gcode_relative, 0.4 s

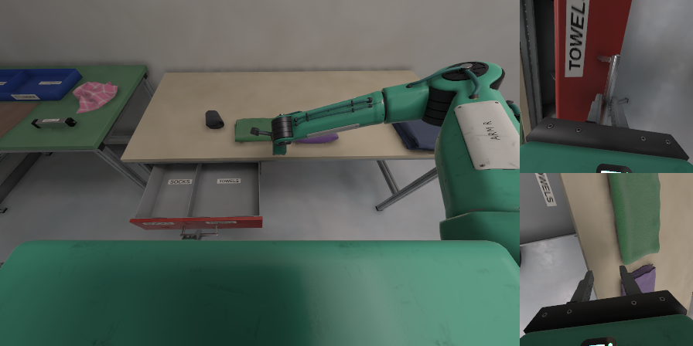R 621 -70 870, 49 0 -87, 87 0 49, 49. L 297 260 665, 76 -1 -65, -65 -1 -76, 17. Base. Head 0 57. Camera 124 1 1427, 54 0 -84, 0 -100 0

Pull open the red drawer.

T2 G91 G1 X-10.0 Y-0.2 Z0.0 A0.0 B0.0 C0.0 S8.7
